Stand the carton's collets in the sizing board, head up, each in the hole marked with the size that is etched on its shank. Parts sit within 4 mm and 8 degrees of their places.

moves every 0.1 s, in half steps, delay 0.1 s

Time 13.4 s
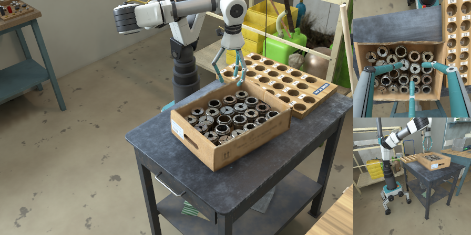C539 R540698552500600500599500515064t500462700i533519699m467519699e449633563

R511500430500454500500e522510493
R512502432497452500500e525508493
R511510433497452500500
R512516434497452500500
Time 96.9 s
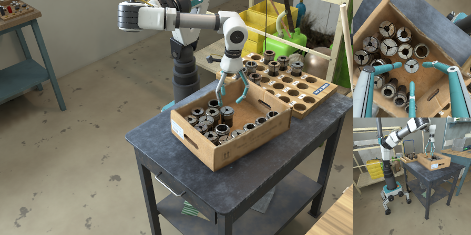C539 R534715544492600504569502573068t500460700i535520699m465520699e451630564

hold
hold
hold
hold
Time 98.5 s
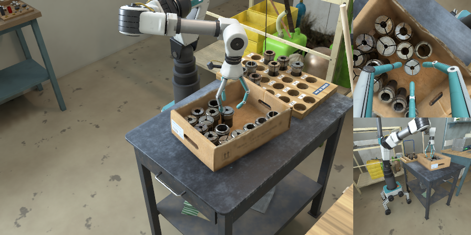C539 R534724544492600504569503572068t500460700i535520699m465520699e451635562

R500536503
R501528504t500503499i498499500m502499500
R500520503t500504499i496497499m504497499
R501512502t500510498i489493498m512493498
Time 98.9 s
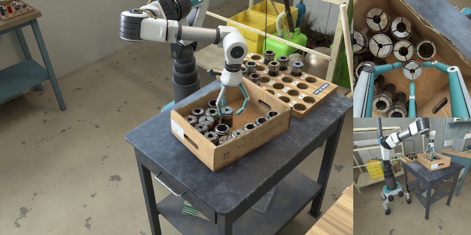C539 R534730544492600504569502572063t500462699i533519699m467519699e452638561

R500506503t500501500i499499500m502499500
Rt500498501i501501501m497502501
Rt500496501i502501501
Rt500502501i499499501m502499501
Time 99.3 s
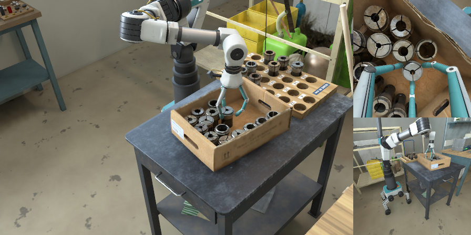C539 R534731544492600504569502572061t500463699i532519699m468518699e452638560

Rt500505500i496498500m504498500
hold
Ri497498499m503498499
Rt500508498i489493497m510494497
Rt500514496i482489495m517490495
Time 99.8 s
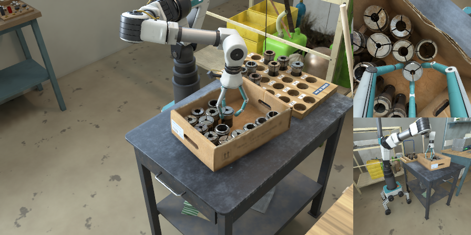C539 R534731544492600504569502572054t500467700i530518699m473515699e452639560

R501494502t500519495i476486493m521488494
R501484502t500520495i474485492m522487493
R501468502i474484492m523487493
R501438504
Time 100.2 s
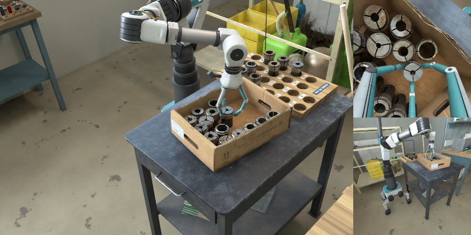C539 R534731544492600504569502572049t500469699i528518699m475514699e451638561

R501408504i475483492m524487492e496468511
R500380503498502501500e497458515
R504368505500504500500e501454517
R522372518500514500500e520454515
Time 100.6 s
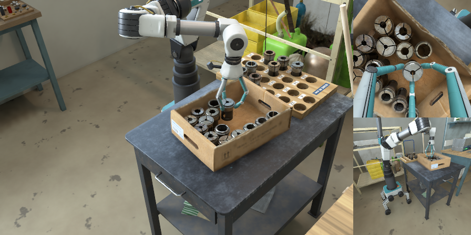C539 R534716544492600504570503572049t500469699i529517699m475514699e450632563

R545388531500524500500e540452515
R573416550500534500500e565450515
R593444559500540500500e578456515
R602470564500544500500e588464514
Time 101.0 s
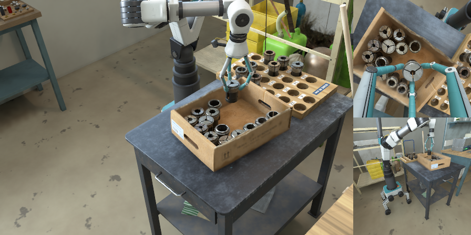C539 R543698549494600505580502561049t500469699i529517699m476514699e459623566

R606484566499544498500e594470515
R606492569499544498500e596474518
R607494568499544498500i475482492m524488492e594478522
R607494571499544498500e594482525
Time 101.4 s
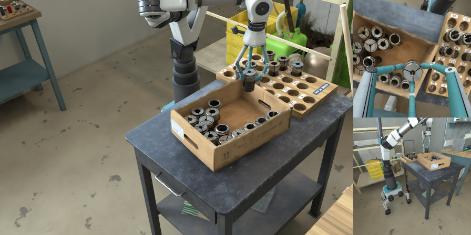C539 R561696560495600506593503538049t500469699i529517699m476514699e476617569

R607494568498544497500e595484529
R606492569499546498500e596486534
R606494569499546498500e598488540
R606494569499544498500e599492544
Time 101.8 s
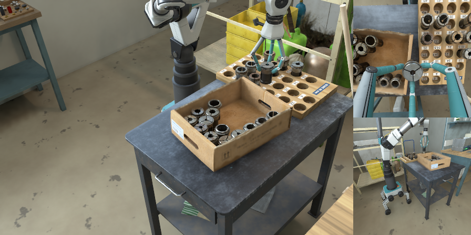C539 R580696571497600506599502511049t500469699i529517699m476515699e493614575

R607496568499544498500e598496550
R607494568499544498500e598502553
R607494568499544498500e599506557
R607496571499542498500e601512563
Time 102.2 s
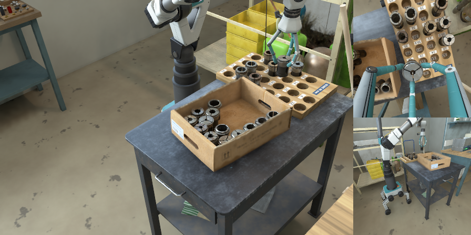C539 R599696582498600506599502485049t500469699i529517699m476515699e511613585

R606502569499538498500e599522564
R597514564499528498500e594530561
R581522553499518498500
R553524537i474483491m522486492
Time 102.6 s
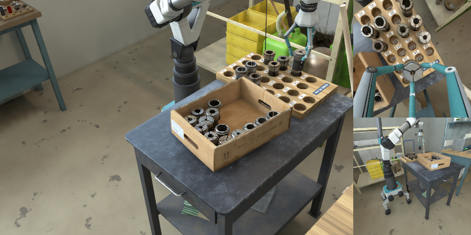C539 R617698593500600506593502464049t500469699i529517699m476515699e527617596

R528520519
R509510508
hold
R498496504
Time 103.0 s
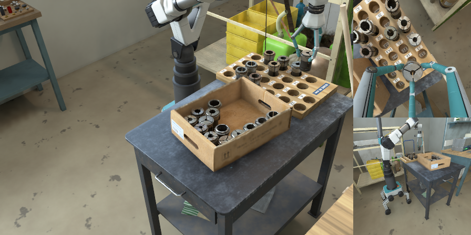C539 R623702597500600505593502462049t500469699i529517699m476514699e530619597

hold
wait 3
R497494502
hold
hold
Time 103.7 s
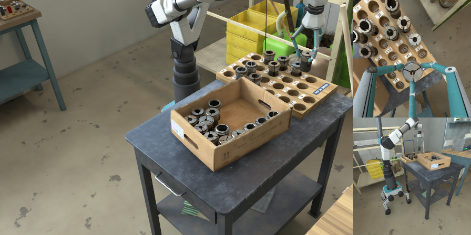C539 R622703597500600505593502462049t500469699i529517699m476514699e530619597

hold
hold
R500510503
R500530503
R498562501500500497500e506526485
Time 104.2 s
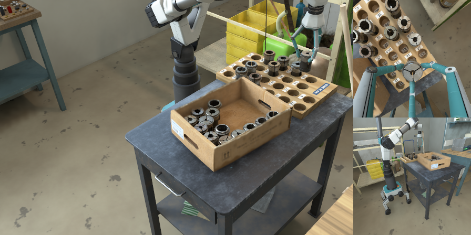C539 R622704596500600505593502462049t500469699i529517699m476514699e530620596

R500586500e508536481
R498590501500500497500e508536484
R500580503e511536488
R498564504m523487492
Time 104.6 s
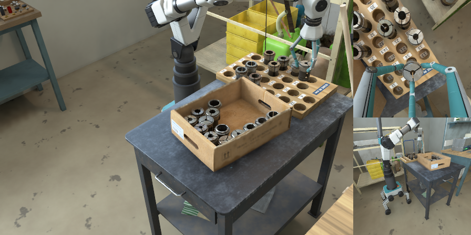C539 R622718596502600506593501462049t500469699i529517699m476514699e531625594

R500548503
R498540504
R500534503
R500522503
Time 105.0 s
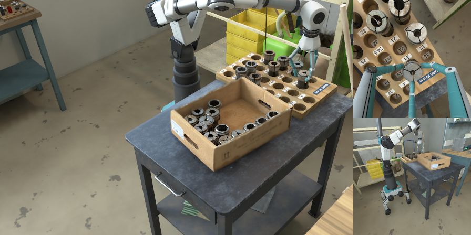C539 R622728596502600506593501462049t500469699i529517699m476514699e532629592

hold
hold
R498494504
hold
